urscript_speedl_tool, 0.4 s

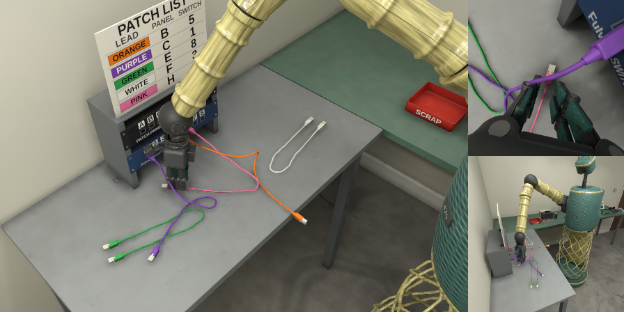R -174 988 873, -8 100 0, 11 1 99, 27. Base. Camera 1029, -1 72 70, 100 2 0

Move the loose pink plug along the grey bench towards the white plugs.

speedl(in_tool([-0.001, 0.000, 0.012, 0.00, 0.00, 0.00]), a=5)
rq_move(194)
set_base([0.000, 0.000, 0.000])
